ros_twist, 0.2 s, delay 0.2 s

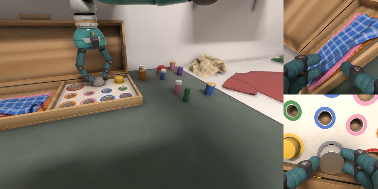R 613 -59 52, 0 -1 -100, -15 99 -1, 29, tips 0 -24 145, 12 23 146, -12 23 147. L 485 243 84, 88 -10 -47, -41 -66 -63, 29, tips 0 24 145, 12 -23 147, -12 -23 147. Base. Head -24 30. Camera 183 -37 209, 79 -35 -50, -41 -91 0

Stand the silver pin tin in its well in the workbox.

right_twist: {linear: {x: 0.000, y: 0.001, z: -0.020}, angular: {x: 0.00, y: 0.00, z: 0.00}}
right_gripper: {position: 0.015}
right_thumb: {thumb_x: 0.000, thumb_y: 0.000, thumb_z: 0.000}
right_index: {index_x: 0.000, index_y: 0.000, index_z: 0.000}
right_middle: {middle_x: 0.000, middle_y: 0.000, middle_z: 0.000}
left_twist: {linear: {x: 0.000, y: 0.000, z: 0.000}, angular: {x: 0.00, y: 0.00, z: 0.00}}
left_gripper: {position: 0.030}
left_thumb: {thumb_x: 0.000, thumb_y: 0.000, thumb_z: 0.000}
left_index: {index_x: 0.000, index_y: 0.000, index_z: 0.000}
left_middle: {middle_x: 0.000, middle_y: 0.000, middle_z: 0.000}
cmd_vel: {linear: {x: 0.000, y: 0.000}, angular: {z: 0.00}}
head: {pan: 0.00, tilt: 0.00}
